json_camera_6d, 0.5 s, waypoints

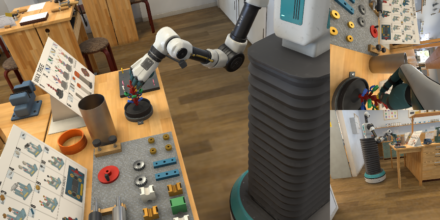R -103 -94 1232, -33 49 81, -59 56 -58, 0, tips 15 40 124, 17 52 126, 6 44 68, -10 41 61, -21 40 55. Base. Camera 1657, -16 -78 -60
{"arm": {"position": [-0.103, -0.094, 1.232], "rotation": [0.743, 0.661, -0.106, -0.585, 0.565, -0.582], "gripper": 0.000, "thumb": [0.015, 0.040, 0.124], "index": [0.017, 0.052, 0.126], "middle": [0.006, 0.044, 0.068], "ring": [-0.010, 0.041, 0.061], "little": [-0.021, 0.040, 0.055]}, "base": [0.000, 0.000, 0.000]}

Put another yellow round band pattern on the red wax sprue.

{"arm": {"position": [-0.100, -0.126, 1.207], "rotation": [0.791, 0.609, -0.063, -0.525, 0.621, -0.582], "gripper": 0.013, "thumb": [0.015, 0.027, 0.125], "index": [0.015, 0.067, 0.125], "middle": [0.006, 0.043, 0.074], "ring": [-0.010, 0.040, 0.065], "little": [-0.022, 0.040, 0.058]}, "base": [0.000, 0.000, -0.001]}
